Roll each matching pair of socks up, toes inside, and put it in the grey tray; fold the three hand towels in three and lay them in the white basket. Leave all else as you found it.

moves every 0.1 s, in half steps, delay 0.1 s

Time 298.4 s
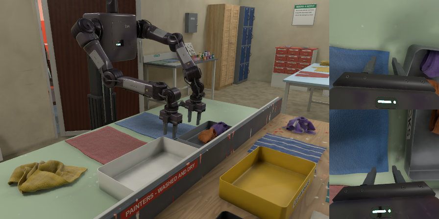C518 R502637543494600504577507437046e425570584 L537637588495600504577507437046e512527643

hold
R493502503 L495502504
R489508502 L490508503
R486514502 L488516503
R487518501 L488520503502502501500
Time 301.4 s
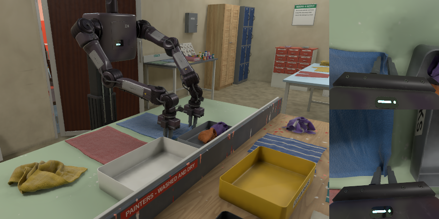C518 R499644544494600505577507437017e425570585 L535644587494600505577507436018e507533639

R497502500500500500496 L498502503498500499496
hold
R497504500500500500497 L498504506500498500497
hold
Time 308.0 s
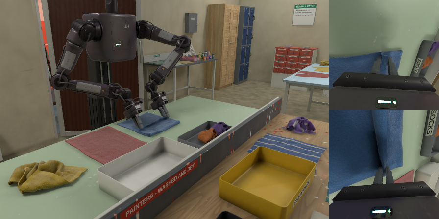C518 R463640573544582463563442448014e353575589 L500640617545582463563442448026e526532672

L496504505
hold
hold
hold
R497502500 L499504504
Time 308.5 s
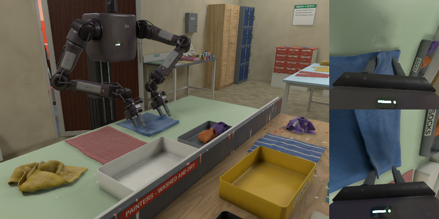C518 R464639572545581463563442448044e354575589 L500639617545581463563442448044e526531672

R501496498 L503498500
R499484502 L500486503
R489466509 L490468510
R479462519502500501500e487488488 L477462518502500501500
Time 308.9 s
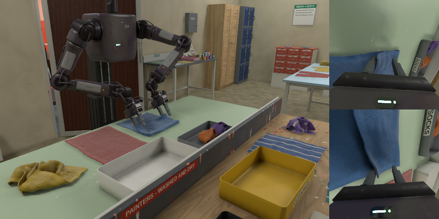C518 R464637572544582464563443448045e354575589 L500637617544582464563443448046e527531674

R470474525505500506500 L468474527505500506500
R465484531507500510500 L463484530509500511500
R461490533511500513500 L460490535509500514500
R459494537511500515500 L457492538512500514500
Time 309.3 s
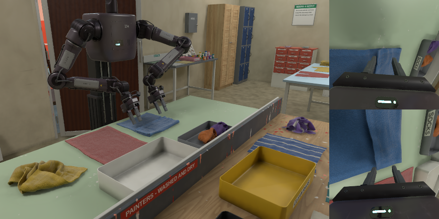C518 R457632578540586467566448446045e350573588 L493632623539586468567449445046e527534682

R455494539511500515500 L453494540512500514500e488530526
R453496540512500514500 L453496540511500515500e490522517
R453498540512502514500 L453498540511500515500e489520512
R455502539511502515500 L455502539514500515500
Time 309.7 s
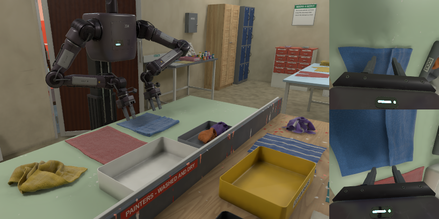C518 R447631587530592476571461441045e347571587 L483631631529593475571462441046e525539689

R457506536513500517500 L456506537514500515500
R457512536514500518500 L456510537514500518500
R456514537516500519500 L454516536514500518500
R458518534514500518500 L458518534514500515500
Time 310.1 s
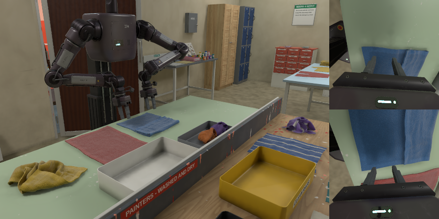C518 R438633595518597485575477438045e346570587 L474633640517598486575478438046e523544690

R462520532513500517500 L461520531512500514500
R470518525511500513500 L470518525511500513500
R480512518507500507500 L480512518507500510500
R487508511504500505500 L487506511
